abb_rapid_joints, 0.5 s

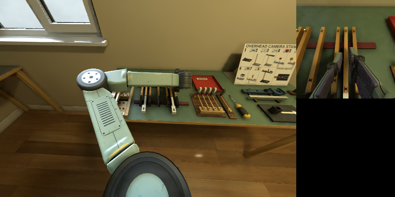R joints -38 102 89 123 126 79 -88, 768 -178 81, 72 -5 -69, -7 -100 0, 16. Torso joints 568. Camera 236 -2 517, 69 -1 -73, -2 -100 0
MoveAbsJ [-37.7,102.4,89.3,123.2,125.5,79.5,-88.2], vmax, fine, tool0;
g_MoveTo 16.0;
Set_torso [567.6];

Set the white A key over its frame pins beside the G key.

MoveAbsJ [-37.4,101.4,90.6,123.2,126.6,79.1,-88.7], vmax, fine, tool0;
